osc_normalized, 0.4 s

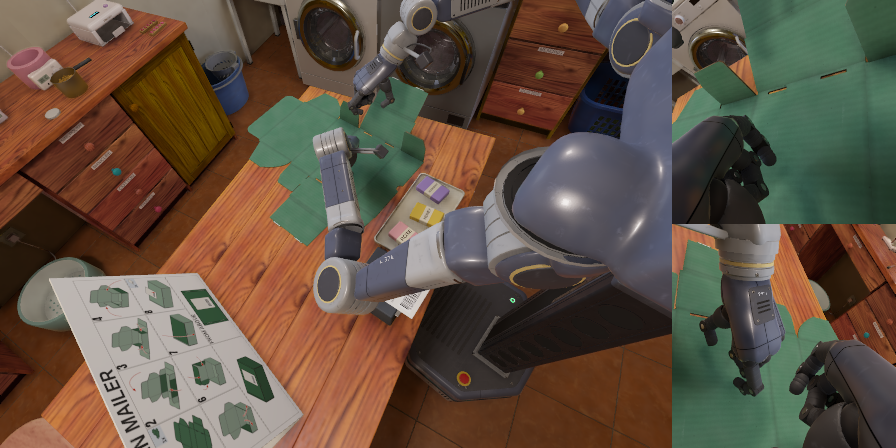R 533 -76 957, -1 -1 -100, 51 86 -1, 30, tips 16 15 107, 16 78 108, 6 44 74, -10 40 66, -22 39 60. L 523 27 839, 1 -1 -100, -52 85 -1, 34, tips 16 -15 107, 15 -84 109, 6 -43 74, -10 -40 66, -21 -39 60. Base. Camera 121 453 1550, 39 -31 -87, -75 -65 -10

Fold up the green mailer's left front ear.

[-0.005, 0.307, -0.462, 0.000, 0.000, 0.000, 0.37, 0.000, 0.000, 0.000, 0.000, 0.000, 0.000, 0.000, 0.000, 0.000, 0.000, 0.000, 0.000, 0.000, 0.000, 0.000, -0.202, 0.533, 0.053, -0.159, -0.105, -0.001, 0.37, 0.000, 0.000, 0.000, 0.011, 0.026, -0.009, 0.000, 0.000, 0.000, 0.000, 0.000, 0.000, 0.000, 0.000, 0.000, 0.000, 0.000, 0.000]
